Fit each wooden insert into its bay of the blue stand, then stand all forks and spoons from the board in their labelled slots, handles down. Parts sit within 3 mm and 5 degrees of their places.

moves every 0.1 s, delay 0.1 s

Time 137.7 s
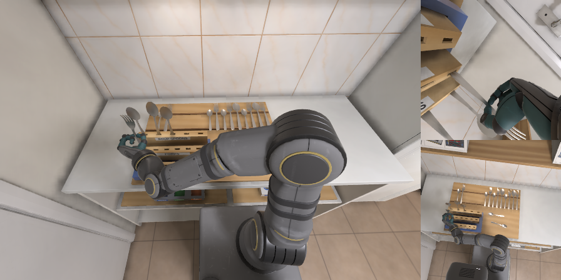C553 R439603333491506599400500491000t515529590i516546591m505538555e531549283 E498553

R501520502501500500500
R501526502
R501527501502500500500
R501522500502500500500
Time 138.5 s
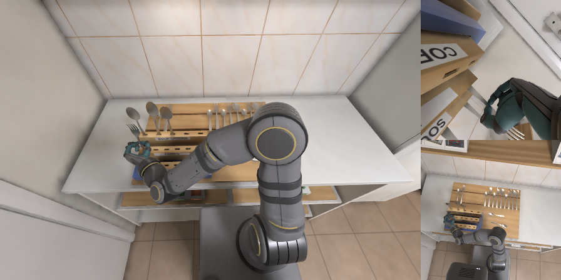C553 R439614333491504599400500491000t515529590i516546591m505538555e527555294 E498553

hold
hold
hold
R500500501499504500500
R499500501499508500500
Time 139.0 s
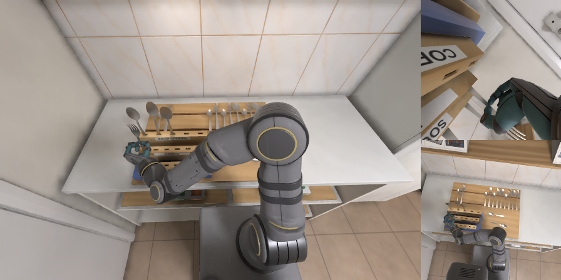C553 R439614333491505599400500491000t515529591i516546591m505538555e527555294 E498553

hold
R500500500500505500500
hold
R501500500500501500500
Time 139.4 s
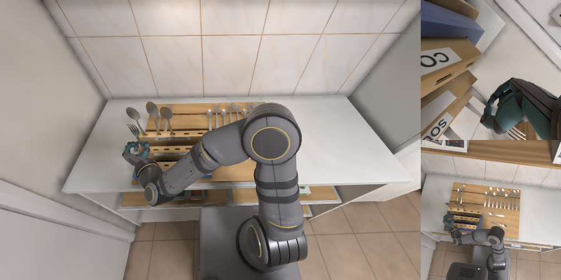C553 R439614333498506600400500498000t515529591i516545591m505538555e524556295 E498553

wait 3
Rt500502499i500499499
Rt500500499i500499500
Rt500499500i500501500
R501500501t500498500i500502500
